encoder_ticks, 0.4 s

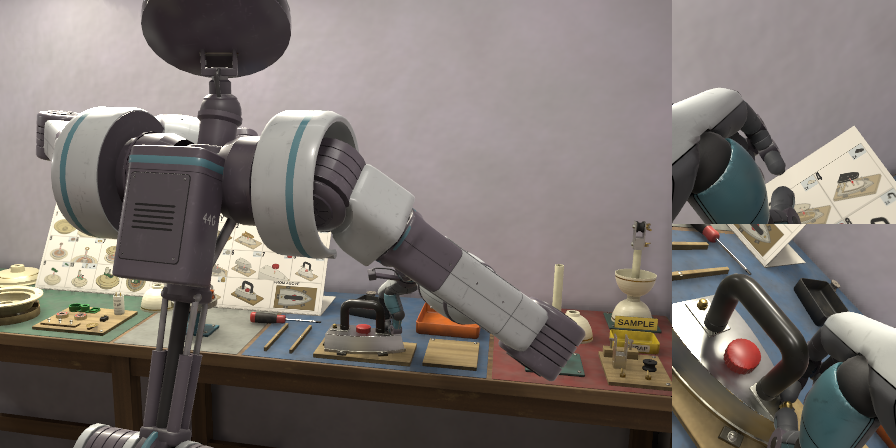R joints 50 47 -46 115 42 -65 20, 642 -158 61, 0 -3 -100, 85 52 -1, 0, tips 25 43 133, 27 71 136, 9 54 92. L joints 117 54 -101 106 37 -56 74, 849 246 343, 37 2 -93, -93 -4 -37, 5, tips 25 -40 134, 26 -77 136, 9 -54 92. Torso joints 507. Base. Camera -988 -625 677, 92 35 -20, 35 -93 0
2618,2584,1527,3354,2526,1305,2270,0,25,43,133,27,71,136,9,54,92,3375,2664,901,3252,2473,1408,2894,5,25,-40,134,26,-77,136,9,-54,92,507,0,0,2048

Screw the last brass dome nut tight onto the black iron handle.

2609,2581,1537,3359,2510,1296,2312,0,28,72,116,33,46,117,9,54,89,3375,2664,901,3252,2473,1408,2894,5,25,-39,134,26,-77,136,9,-54,92,507,0,0,2048
